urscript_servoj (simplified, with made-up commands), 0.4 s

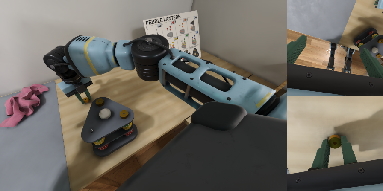R joints 126 2 -102 49 -80 82 36, 646 -37 22, -1 0 -100, 18 -98 0, 24. L joints 161 28 -91 72 -61 115 -129, 515 185 387, 0 0 -100, 0 -100 0, 110. Torso joints 308. Base. Head -38 48. Camera 207 -48 426, 53 -41 -75, -61 -79 0
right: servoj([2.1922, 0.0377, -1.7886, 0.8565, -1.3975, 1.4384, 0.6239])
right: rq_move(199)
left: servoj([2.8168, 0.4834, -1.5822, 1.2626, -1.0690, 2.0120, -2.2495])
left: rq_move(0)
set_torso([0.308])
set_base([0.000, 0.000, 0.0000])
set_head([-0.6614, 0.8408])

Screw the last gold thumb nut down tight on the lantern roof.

right: servoj([2.2601, 0.1197, -1.7435, 1.0888, -1.4050, 1.4828, 0.2524])
right: rq_move(255)
